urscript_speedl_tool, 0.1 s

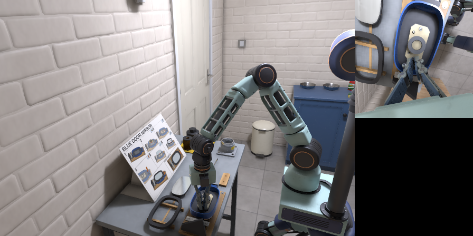R 62 729 776, 0 100 0, 99 0 10, 7. Base. Camera 1601, -2 40 92, 100 6 0

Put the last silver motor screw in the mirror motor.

speedl(in_tool([0.002, -0.006, 0.009, -0.02, -0.02, 0.13]), a=5)
rq_move(255)
set_base([0.000, 0.000, 0.00])
